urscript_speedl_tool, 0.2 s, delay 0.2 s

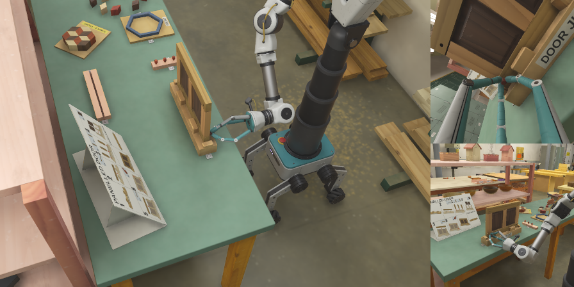R 74 1299 1010, -93 0 -37, 0 100 -1, 8, tips 0 -6 200, 9 9 201, -11 3 201. Base. Camera 1374, 5 80 59, 100 -6 0

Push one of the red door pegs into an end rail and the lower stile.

speedl(in_tool([-0.007, 0.002, -0.019, -0.03, 0.01, -0.01]), a=5)
rq_move(251)
set_thumb([0.000, -0.068, 0.022])
set_index([0.075, 0.056, 0.032])
set_middle([-0.085, 0.027, 0.030])
set_base([0.000, 0.000, 0.00])
